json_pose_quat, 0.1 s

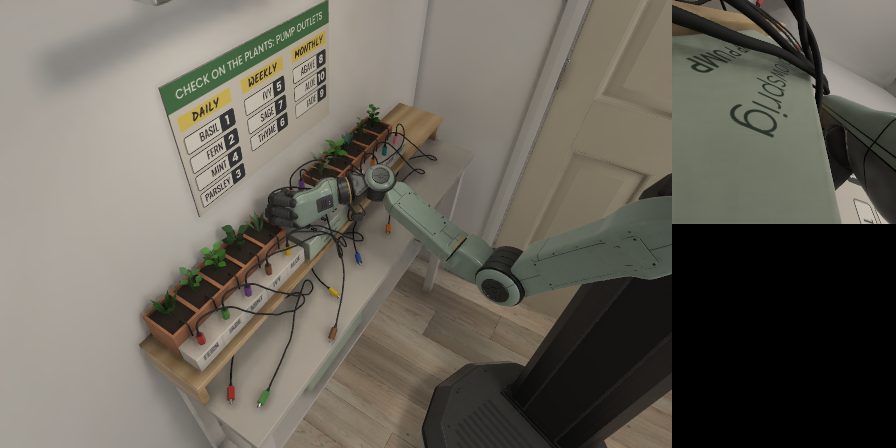R 448 -650 186, 55 -82 -18, 84 53 14, 0, tips 22 48 128, 25 63 131, 8 53 84, -14 49 74. Base. Camera 733 48 884, -39 -57 -72, -83 56 0
{"arm": {"position": [0.448, -0.650, 0.186], "rotation": [0.586, 0.409, 0.649, -0.262], "gripper": 0.000, "thumb": [0.022, 0.048, 0.128], "index": [0.025, 0.063, 0.131], "middle": [0.008, 0.053, 0.084], "ring": [-0.014, 0.049, 0.074]}, "base": [0.000, 0.000, 0.000]}

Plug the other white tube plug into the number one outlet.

{"arm": {"position": [0.449, -0.652, 0.183], "rotation": [0.582, 0.411, 0.652, -0.260], "thumb": [0.022, 0.042, 0.129], "index": [0.024, 0.069, 0.131], "middle": [0.008, 0.053, 0.087], "ring": [-0.014, 0.048, 0.078]}}
